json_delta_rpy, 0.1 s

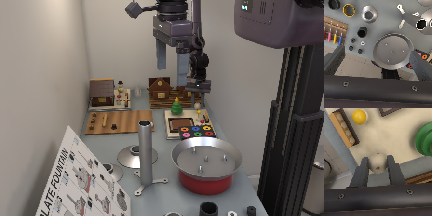R 125 -346 55, -1 1 -100, 81 -58 -1, 30. L 474 169 427, 0 0 -100, 0 -100 0, 110. Base. Camera 741 804 665, -32 -84 -43, -93 36 0

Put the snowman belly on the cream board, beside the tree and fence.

{"right": {"position": {"x": 0.0, "y": -0.1, "z": -7.5}, "grip": 0.22}}
